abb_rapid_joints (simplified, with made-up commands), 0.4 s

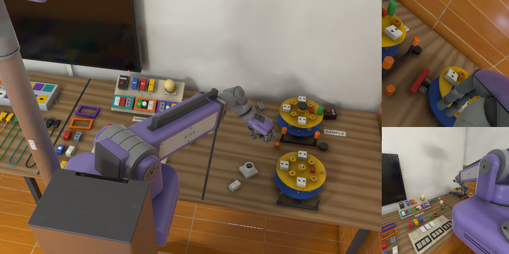R joints 31 76 11 -38 -61 77, 474 -359 146, 2 -2 -100, -4 -100 2, 35, tips 15 22 122, 24 73 123, 7 72 123, -9 31 78, -18 32 70. Torso joints 702. Base. Camera -623 -305 1312, 68 13 -72, 19 -98 0
MoveAbsJ [30.6,76.1,10.6,-38.2,-60.9,76.7], v10, fine, tool0;
g_MoveTo 35.2;
Set_thumb [15.0,22.3,122.2];
Set_index [23.7,72.8,123.3];
Set_middle [6.6,72.1,123.1];
Set_ring [-8.8,31.5,78.2];
Set_little [-18.4,32.3,70.3];
Set_torso [701.8];
Set_base [0.0,0.0,0.0];

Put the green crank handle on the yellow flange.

MoveAbsJ [15.7,76.2,10.0,-39.0,-69.9,88.5], v300, fine, tool0;
g_MoveTo 35.3;
Set_thumb [14.8,21.6,122.2];
Set_index [23.7,72.9,123.3];
Set_middle [6.6,72.2,123.1];
Set_ring [-8.8,31.3,77.7];
Set_little [-18.2,32.7,69.8];
Set_base [0.0,0.1,0.0];
